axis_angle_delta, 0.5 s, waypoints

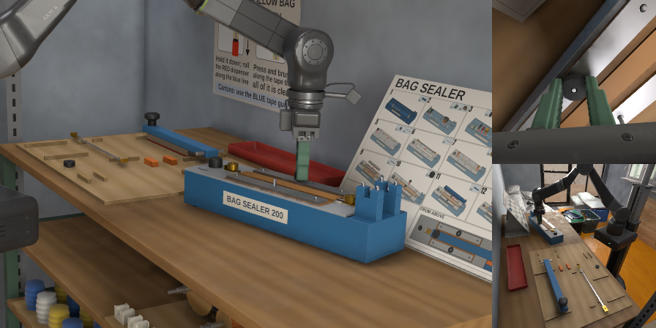R 550 -400 98, 0 0 -100, -74 -67 0, 23. Base. Camera -607 -1275 461, 73 64 -24, 67 -75 4

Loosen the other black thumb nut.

position: 0.0 0.1 0.0; rotation: 0.08 0.08 -0.99 1.3; gripper: 3.5
base: 0.0 0.0 0.0
